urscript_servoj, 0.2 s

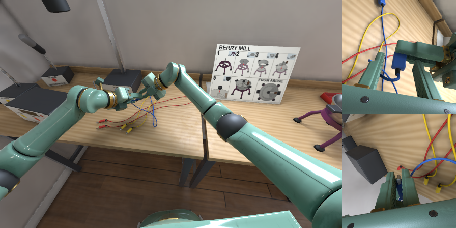R joints 66 -1 -40 60 -132 81 32, 611 103 118, 13 79 -60, -27 -55 -79, 11. L joints 52 41 -44 111 -148 65 41, 584 119 127, 63 -54 -56, -14 -79 60, 46. Torso joints 306. Base. Head -5 48. Camera 157 -7 480, 67 -6 -74, -9 -100 0
servoj([1.1592, -0.0168, -0.7068, 1.0550, -2.2990, 1.4118, 0.5623]) # right
rq_move(230) # right
servoj([0.9028, 0.7074, -0.7758, 1.9413, -2.5829, 1.1316, 0.7228]) # left
rq_move(148) # left
set_torso([0.306])
set_base([0.000, 0.000, 0.0000])
set_head([-0.0905, 0.8385])

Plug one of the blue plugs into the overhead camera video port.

rq_move(254) # right
servoj([0.9047, 0.7069, -0.7756, 1.9390, -2.5805, 1.1324, 0.7210]) # left
rq_move(235) # left
set_base([0.000, 0.000, -0.0001])
